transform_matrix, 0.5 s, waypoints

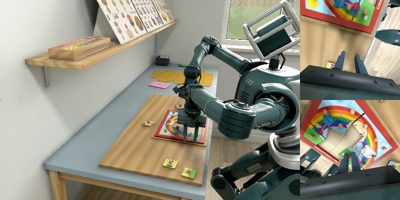R 371 -20 867, -1 0 -100, 83 -56 -1, 11. L 334 229 862, 1 -1 -100, -100 -1 -1, 30. Base. Camera 262 1169 1409, 24 -90 -38, -96 -26 2
right matrix: 0.562 0.827 -0.007 0.371 0.827 -0.562 0.000 -0.020 -0.004 -0.005 -1.000 0.867; gripper: 0.011
left matrix: 0.011 -1.000 0.006 0.334 -1.000 -0.011 -0.012 0.229 0.012 -0.006 -1.000 0.862; gripper: 0.030
base: 0.000 0.000 0.000

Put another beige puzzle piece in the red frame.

right matrix: 0.678 0.735 -0.012 0.321 0.735 -0.678 0.001 0.051 -0.007 -0.009 -1.000 0.849; gripper: 0.000
left matrix: -0.090 -0.996 0.012 0.317 -0.996 0.090 -0.002 0.357 0.001 -0.012 -1.000 0.852
